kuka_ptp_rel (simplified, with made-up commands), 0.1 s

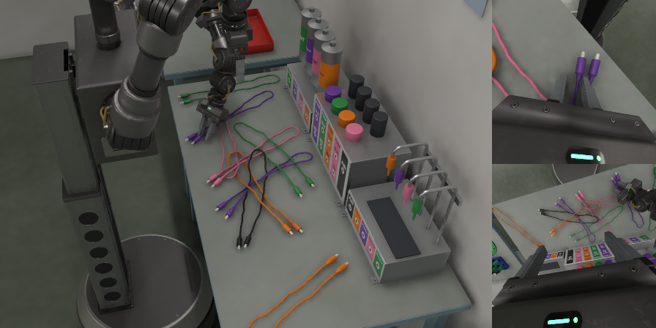R joints 163 11 -125 115 -40 57 -163, 374 -98 507, 0 0 -100, 0 100 0, 110. L joints 79 35 -120 114 -49 6 -162, 311 183 18, -41 -29 -87, -57 82 0, 27. Torso joints 786. Base. Camera 115 -1380 1420, 16 69 -70, 97 -22 -1

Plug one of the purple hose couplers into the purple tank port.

L: PTP_REL {A1 -0.08, A2 0.39, A3 -0.11, A4 0.44, A5 0.03, A6 -0.31, A7 -0.10}
